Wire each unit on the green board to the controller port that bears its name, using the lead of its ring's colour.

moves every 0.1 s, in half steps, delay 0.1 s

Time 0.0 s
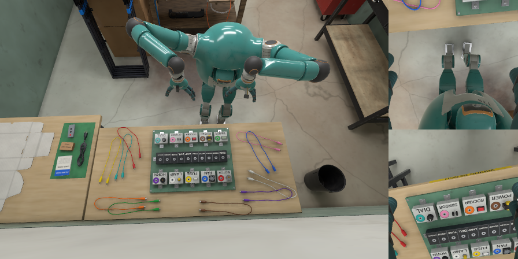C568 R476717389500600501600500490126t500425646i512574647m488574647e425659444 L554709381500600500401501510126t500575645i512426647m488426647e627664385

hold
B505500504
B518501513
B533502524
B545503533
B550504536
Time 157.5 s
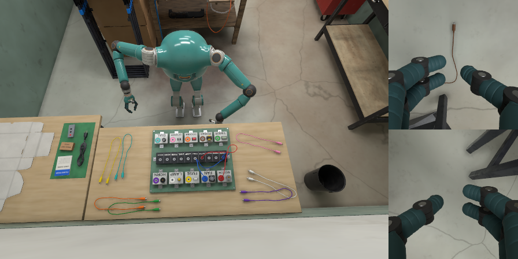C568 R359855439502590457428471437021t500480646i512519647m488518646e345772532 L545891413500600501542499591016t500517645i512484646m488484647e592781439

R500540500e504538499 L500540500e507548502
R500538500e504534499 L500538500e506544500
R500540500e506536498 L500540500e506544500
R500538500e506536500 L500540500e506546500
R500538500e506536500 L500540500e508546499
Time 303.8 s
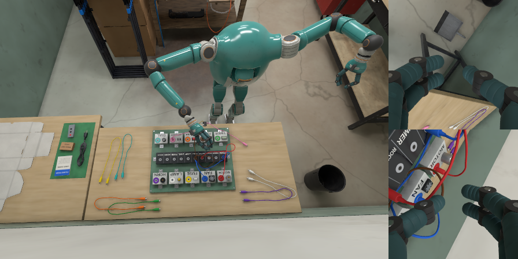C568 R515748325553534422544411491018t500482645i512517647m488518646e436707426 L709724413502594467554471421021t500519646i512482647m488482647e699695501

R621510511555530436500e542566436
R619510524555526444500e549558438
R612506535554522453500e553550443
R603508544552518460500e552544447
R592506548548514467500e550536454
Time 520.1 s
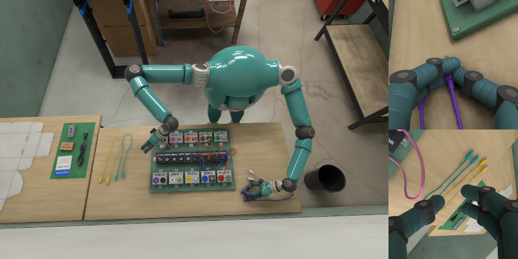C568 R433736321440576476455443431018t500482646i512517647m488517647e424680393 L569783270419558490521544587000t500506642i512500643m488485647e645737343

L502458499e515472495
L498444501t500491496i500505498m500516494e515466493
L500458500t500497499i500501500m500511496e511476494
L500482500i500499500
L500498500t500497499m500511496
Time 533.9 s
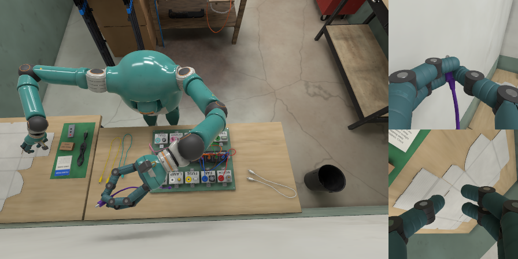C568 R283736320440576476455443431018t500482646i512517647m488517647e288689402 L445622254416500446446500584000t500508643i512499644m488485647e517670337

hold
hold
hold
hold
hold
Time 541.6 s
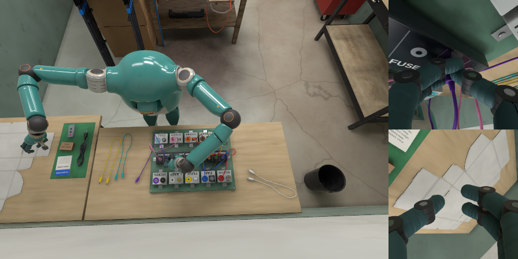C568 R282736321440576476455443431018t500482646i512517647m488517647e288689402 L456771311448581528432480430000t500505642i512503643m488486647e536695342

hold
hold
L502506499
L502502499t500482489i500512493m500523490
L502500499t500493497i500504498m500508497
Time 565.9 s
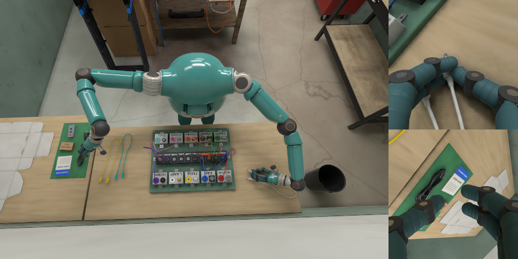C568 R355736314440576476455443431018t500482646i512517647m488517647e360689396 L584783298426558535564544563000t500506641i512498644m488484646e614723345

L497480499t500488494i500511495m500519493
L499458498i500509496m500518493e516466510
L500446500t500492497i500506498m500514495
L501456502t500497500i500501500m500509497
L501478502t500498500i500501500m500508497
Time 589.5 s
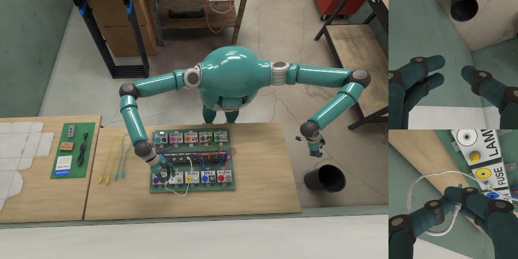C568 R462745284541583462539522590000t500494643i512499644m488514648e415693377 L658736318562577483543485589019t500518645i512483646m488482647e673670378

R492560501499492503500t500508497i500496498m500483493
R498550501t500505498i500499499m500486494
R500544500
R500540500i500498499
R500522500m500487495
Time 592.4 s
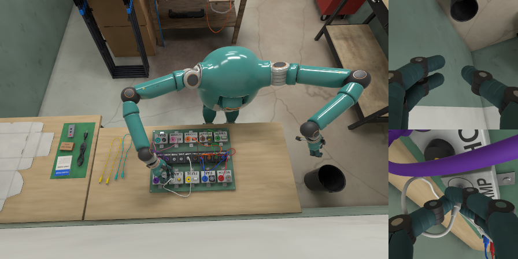C568 R459766285540583462533525591000t500493644i512498643m488514648e414700376 L658736318562577483543485589019t500518645i512483646m488482647e673670378

R498518501503500503500i500484490
R498520501
R498522501
R496524501
hold
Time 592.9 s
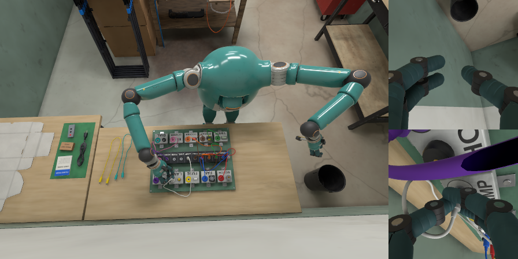C568 R459767284539584463533525591000t500494643i512496642m488514647e415701375 L658736318562577483543485589019t500518645i512483646m488482647e673670378

hold
R498524501t500525484m500472486
R498526501
R497522499
R498520501
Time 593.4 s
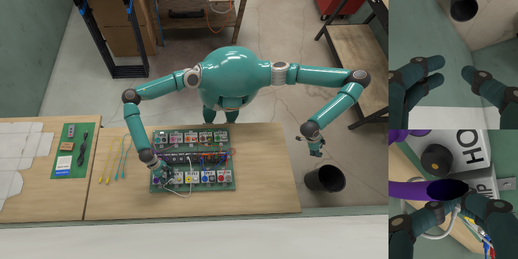C568 R459768284540584463533524591000t500495643i512496642m488514647e415702375 L658736318562577483543485589019t500518645i512483646m488482647e673670378

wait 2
R498512501
R498504501t500520488i500489493m500478490
R498502501t500507497i500496498m500492498
Rt500499500i500501500m500501500
Rt500498500i500502500m500502500
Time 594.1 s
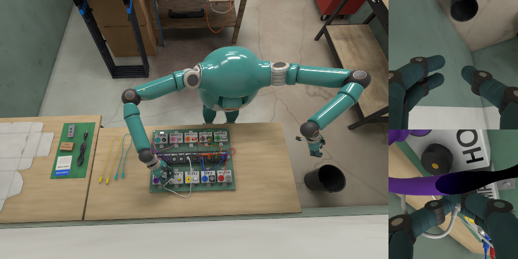C568 R459768285539585464533524591000t500494643i512497643m488514647e415701375 L658736318562577483543485589019t500518645i512483646m488482647e673670378

Rt500497499i500502499m500503499
Rt500497500i500503500m500503500
Rt500493501i500514502m500505499
Rt500492502i500516503m500503499
Rt500493502i500514503m500499499
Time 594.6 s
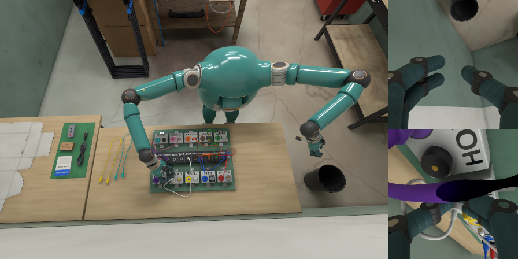C568 R459769285539585464533524591004t500489643i512502643m488518647e415701375 L658736318562577483543485589019t500518645i512483646m488482647e673670378

Ri500508502m500498500
Rt500497501i500504501
hold
Ri500502501
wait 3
R500502500
R500504500
Ri500501500
hold
hold
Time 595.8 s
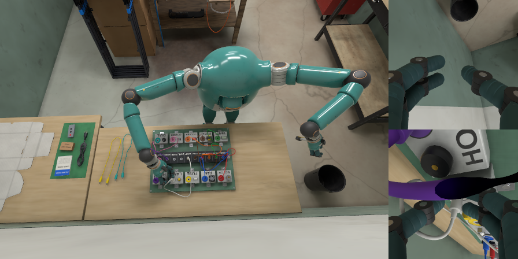C568 R459769285539585464533524591018t500482645i512517646m488518647e415701375 L658736318562577483543485589019t500518645i512483646m488482647e673670378

hold
Re499514503
Ri500502501e496524508
Re496532508
Re497536505
Re498538507
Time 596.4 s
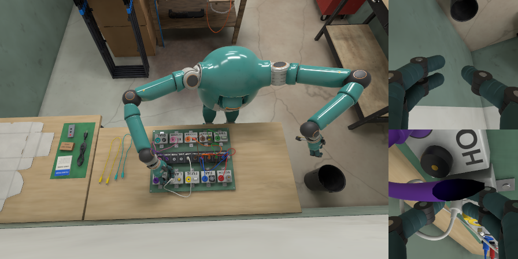C568 R459769285539585464533524591018t500482645i512517646m488518647e414706376 L658736318562577483543485589019t500518645i512483646m488482647e673670378

Re499538504
Re500542506
Ri500502501e503550508
Ri500503501e506550504
Re508550504
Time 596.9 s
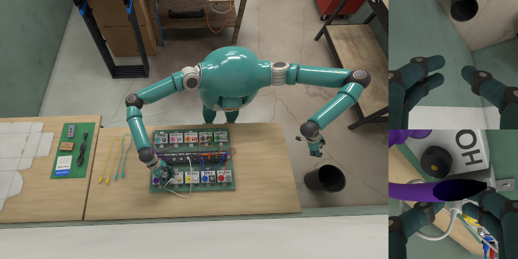C568 R459768285539585464533524591018t500482645i512517646m488518647e414717377 L658736318562577483543485589019t500518645i512483646m488482647e673670378

Re511554501
Re515556499
Re518558498
Rt500499500i500504501m500501500e522558497
R498490501500502500500i500504501e516538497
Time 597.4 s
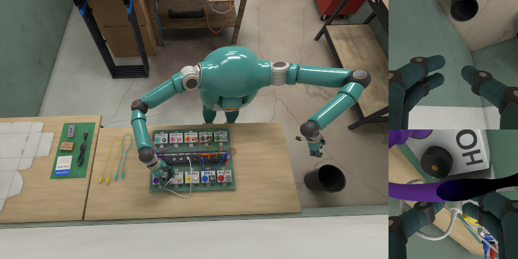C568 R459768285539585464532524591019t500482645i512517646m488518647e418731377 L658736318562577483543485589019t500518645i512483646m488482647e673670378

R493472504i500505501
R489444510i500501500
R484418514i500499500
R471414514504516494500i500498500
R454426515510542484500
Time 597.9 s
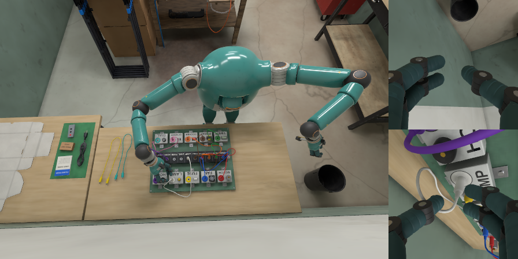C568 R456757287538585463533524591022t500481645i512520647m488519647e418731377 L658736318562576483543485589019t500518645i512483646m488482647e673670378

R444450516514558479500
R441468513515564476500
R442482511517566473500
R444490508514568472500
R446492507511568471500
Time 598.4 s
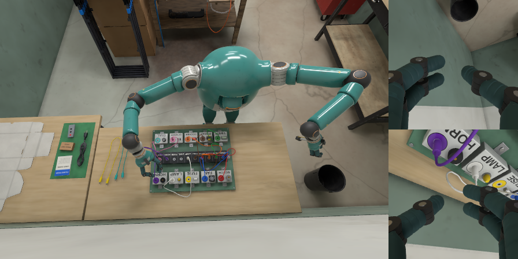C568 R442744290533583455577503563021t500481645i512519647m488519647e413724385 L658736318562577483543485589019t500518645i512483646m488482647e673670378

R448496509511566469500
R450498508511564469500
R452500507510566467500
R454500509510564465500
R454500509508564466500
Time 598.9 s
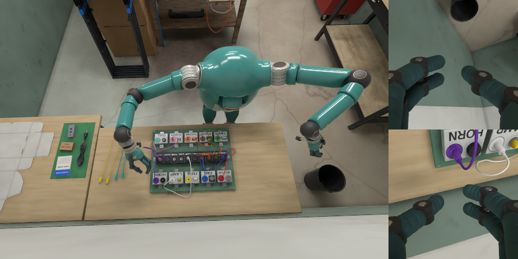C568 R428742292526579445596472504021t500481645i512519647m488519647e411725393 L658736318562577483543485589019t500518645i512483646m488482647e673670378

R454502507505564465500
R454504507505562463500
R454508507504562461500
R456510508501562460500
R458516507501560458500
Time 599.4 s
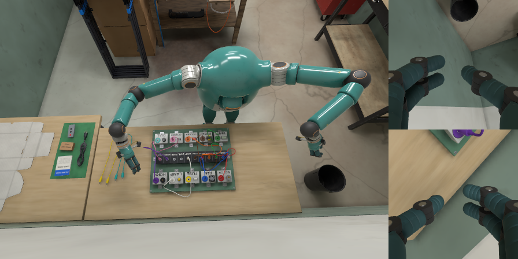C568 R414743294517575436566443451021t500481645i512519647m488519647e411730399 L658736318562577483543485589019t500518645i512483646m488482647e673670378

R458518507499558458500
R458522507498560456500
R460526507498558454500
R462532506495558453500
R462536506495558453500
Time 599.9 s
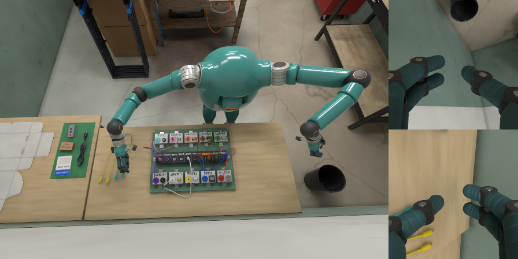C568 R403748295509569428503428431021t500481645i512519647m488519647e413739404 L658736318562577483543485589019t500518645i512483646m488482647e673670378

R462540506494556451500
R461542504493554452500
R465544503491550453500e530552501
R469546502490546457500
R473546496492540463500
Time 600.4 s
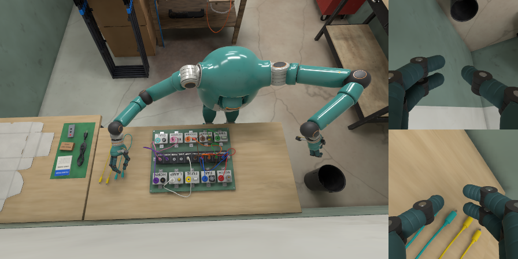C568 R393758296501563423444436447021t500481645i512519647m488519647e419751406 L658736318562577483543485589019t500518645i512483646m488482647e673670378

R480542492494532468500
R490540489495522478500
R498538486496512489500
R500530487
R501514496499502498500
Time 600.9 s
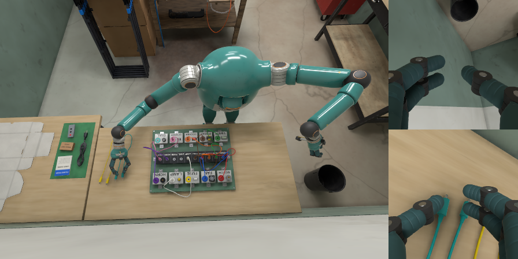C568 R387771294495558419414456473021t500481645i512519647m488519647e426760403 L658736318562577483543485589019t500518645i512483646m488482647e673670378

hold
R500498500
hold
R501510502
R499528504500498500500
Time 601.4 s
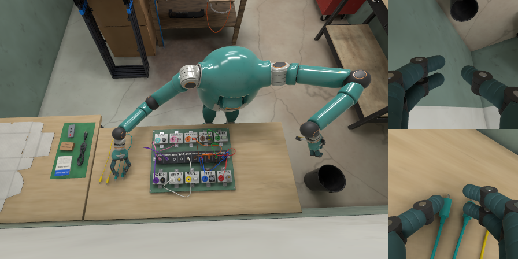C568 R387772293495558419414456474021t500481645i512519647m488519647e426761403 L658736318562577483543485589019t500518645i512483646m488482647e673670378

R499536504
R499534503
R501528502
R501526502
R498528501503500501500t500497502i500498500m500499500
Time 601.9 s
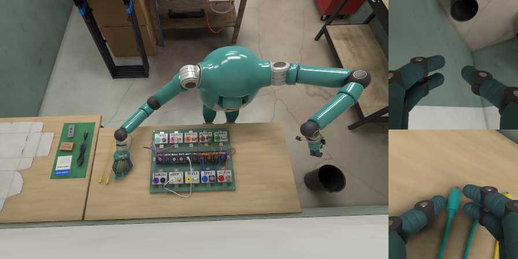C568 R388779294496557418414456474018t500484644i512519647m488519647e428763404 L658736318562577483543485589019t500518645i512483646m488482647e673670378

Rt500500502i500494500m500495500
Rt500500503
Rt500499503i500494500m500495500
Rt500499503i500494500m500498500
Rt500493503i500494500m500499500
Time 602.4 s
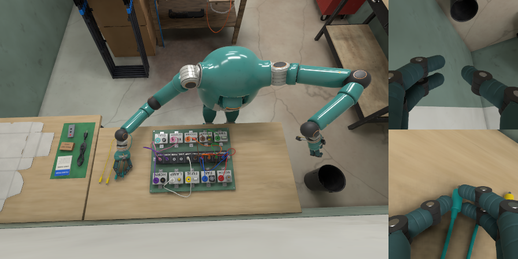C568 R388780294496557418414456473006t500491643i512513647m488516647e429763404 L658736318562577483543485589019t500518645i512483646m488482647e673670378

Ri500494499m500499499
Rt500495502m500498499
Rt500505499i500493497m500491497
Rt500513495i500488494m500485494
Rt500518491i500485492m500480492
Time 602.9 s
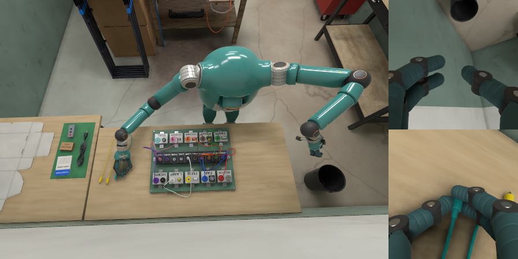C568 R388780294496557418414456473000t500493643i512504645m488516647e429763404 L658736318562577483543485589019t500518645i512483646m488482647e673670378

R496502501t500515492m500479491
R496480501m500478491
R496460501
R498446501t500512494i500493496m500481492
R500460500t500506498i500497499m500485495
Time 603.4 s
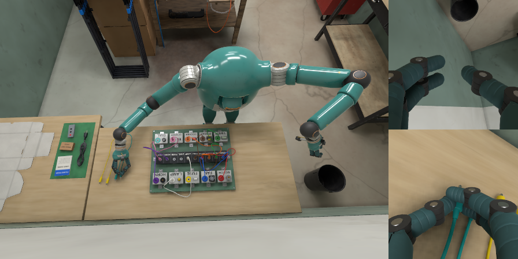C568 R387776294496558419414456473000t500495642i512500643m488515647e427762404 L657736318562576483543485589019t500518645i512483646m488482647e673670378

Rt500503499i500499500m500488496
Ri500499500
hold
R500500500t500506498i500498499
R500486500
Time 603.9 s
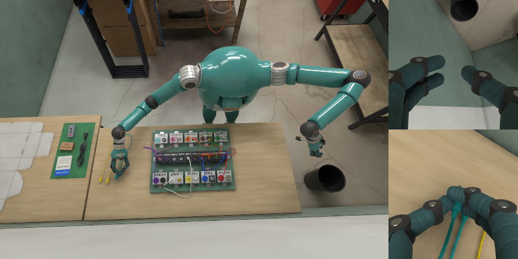C568 R387771294496558419414456473000t500493643i512501644m488515647e426760403 L658736318562577483543485589019t500518645i512483646m488482647e673670378

R501464502501500497500
R507442508503506484500
R516430518510512467500
R526424527517518455500
R533424536520524447500t500508496i500496498m500487495
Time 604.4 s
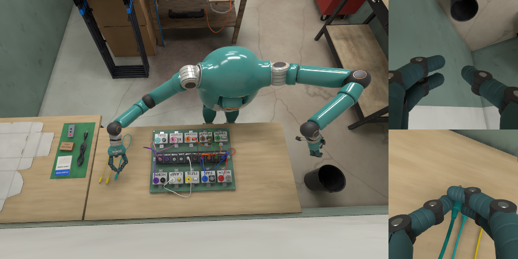C568 R390758297501563422407473477000t500493644i512501644m488515647e422755402 L658736318562576483543485589019t500518645i512483646m488482647e673670378

R538430540523528442500
R538440540525528443500t500510495i500495497m500485494
R541450541526530445500t500512494i500493496m500483493
R542460543529532446500t500514493i500492496m500482493e482464502
R545472546532532450500t500516492i500491496m500480492e475452525
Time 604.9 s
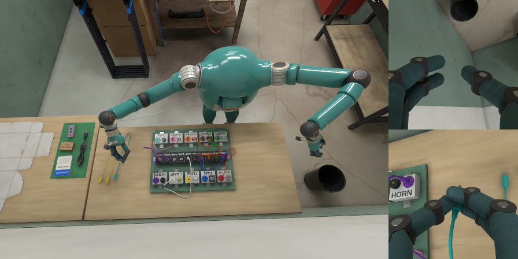C568 R401741309518575436404527504000t500494643i512500644m488515647e417745399 L658736318562577483543485589019t500518645i512483646m488482647e673670378

R546480550534532451500t500517490i500489494m500478490e472444543
R548490550537534452500t500517491e476450544
R548498550538536456500m500477490e482456540
R548502550541536459500e485458543
R549504551542536461500e488458540
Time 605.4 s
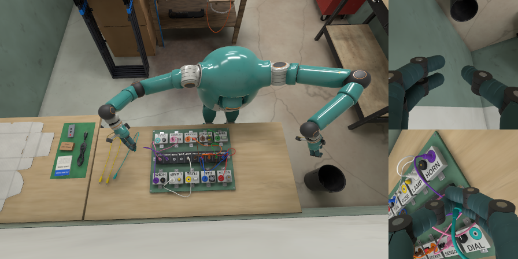C568 R413738322533582453427554542000t500495643i512499644m488515648e410732409 L658736318562577483543485589019t500518645i512483646m488482647e673670378

R551512553544538462500e491460543
R552518555548538465500e492454547
R550530551547536470500e496466539
R547540548546534472500t500514493i500492496m500479491e499472534
R536550539541530478500t500508497i500497499m500484494e499474530
